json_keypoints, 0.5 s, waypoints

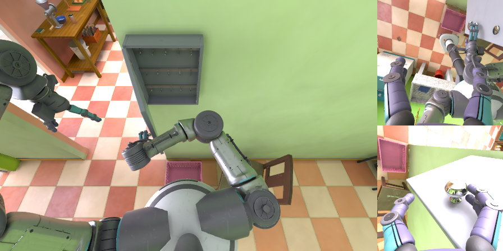R 312 93 1445, 60 -5 -80, 80 12 59, 68, tips 0 -40 94, 8 39 95, -8 38 95. L 284 212 1686, 0 0 -100, 0 -100 0, 83, tips 0 50 96, 8 -49 97, -8 -49 97. Camera 45 -14 2001, 48 -10 -87, -21 -98 0
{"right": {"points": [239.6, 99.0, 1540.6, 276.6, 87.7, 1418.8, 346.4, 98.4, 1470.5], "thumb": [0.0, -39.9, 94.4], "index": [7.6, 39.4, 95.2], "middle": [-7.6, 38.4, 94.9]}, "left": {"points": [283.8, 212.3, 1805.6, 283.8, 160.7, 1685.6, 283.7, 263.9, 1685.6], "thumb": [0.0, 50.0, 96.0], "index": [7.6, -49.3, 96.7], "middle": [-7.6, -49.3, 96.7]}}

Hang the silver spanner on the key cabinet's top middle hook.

{"right": {"points": [218.1, 93.7, 1568.6, 220.0, 88.6, 1444.9, 278.9, 95.3, 1460.7], "thumb": [0.0, -22.2, 84.3], "index": [7.6, 40.0, 94.8], "middle": [-7.6, 18.8, 85.5]}, "left": {"points": [283.3, 212.3, 1805.8, 283.3, 160.6, 1685.9, 283.2, 263.8, 1685.8]}}
